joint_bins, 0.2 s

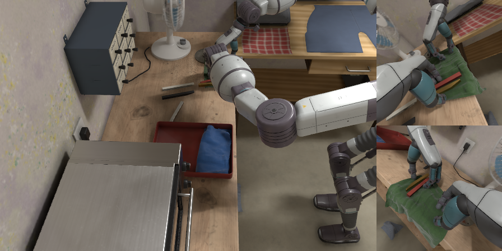R joints 79 75 -67 109 72 -41 17, 677 -371 842, -3 12 -99, 94 34 1, 23, tips 21 36 153, 30 80 155, 6 79 154. L joints 102 13 -89 81 82 -49 -10, 725 -227 843, -1 0 -100, -24 97 1, 43, tips 22 -26 153, 30 -89 154, 6 -89 154. Torso joints 436. Base. Camera 700 984 1855, 9 -67 -74, -100 -9 -4

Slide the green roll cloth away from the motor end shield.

128 128 128 128 128 128 128 54 128 128 128 128 128 128 128 128 128 127 128 128 128 128 128 128 92 128 128 128 128 128 128 128 128 128 128 128 128 128
